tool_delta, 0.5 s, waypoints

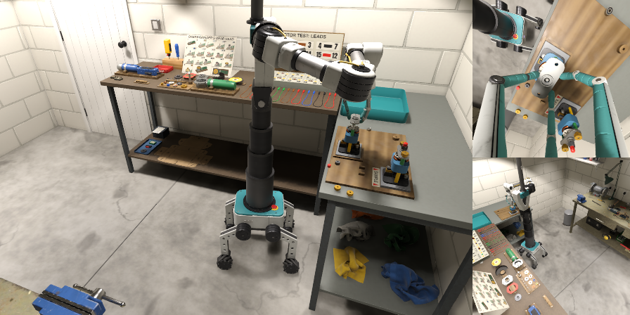R 534 630 1273, 0 100 0, 93 0 -36, 46, tips 0 -34 199, 23 13 198, -23 14 198. Base. Camera 1658, -1 54 84, 100 2 0

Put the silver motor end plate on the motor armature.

R500500514500500500485t500514497i498491498m502490498 B500500500
